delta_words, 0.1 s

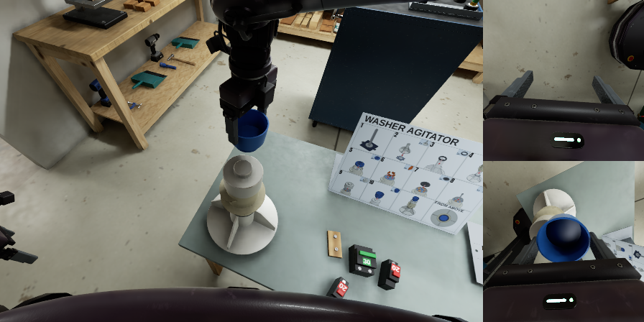R 15 346 343, 0 100 0, 64 0 77, 88. L -609 633 165, 0 100 0, 84 0 -54, 110. Base. Camera 1465, 0 81 58, 100 0 0

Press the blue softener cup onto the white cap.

R left 4 down 5 near 23 close 10 L right 0 B500500500
